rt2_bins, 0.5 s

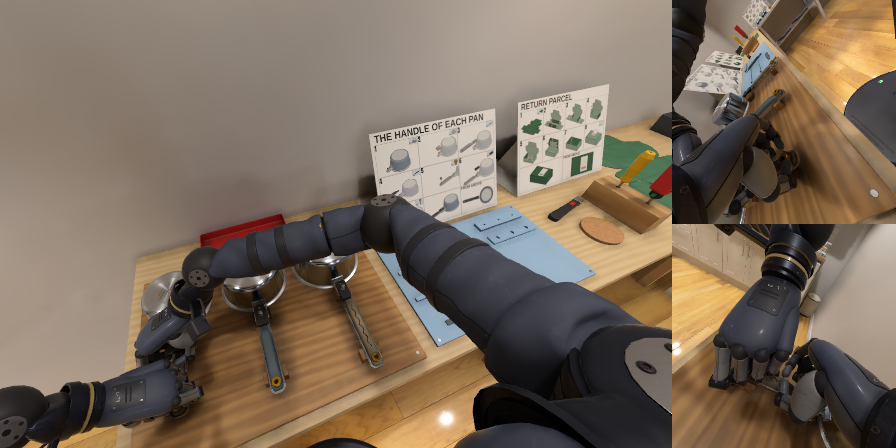R 403 180 836, -24 7 -97, 1 100 7, 0, tips 17 37 106, 19 57 108, 7 44 74, -10 40 66, -21 39 59. L 338 178 828, 13 -7 -99, 1 100 -7, 9, tips 18 -30 107, 18 -64 108, 6 -44 74, -10 -40 66, -21 -39 59. Base. Head -23 46. Camera 124 -31 1402, 64 -27 -72, -39 -92 0

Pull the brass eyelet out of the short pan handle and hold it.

0 128 128 128 128 128 128 255 128 128 128 128 128 128 128 128 128 128 128 128 128 128 128 129 129 126 128 128 128 242 128 126 128 128 132 128 128 128 128 128 128 128 128 128 128 128 128 128 128 128
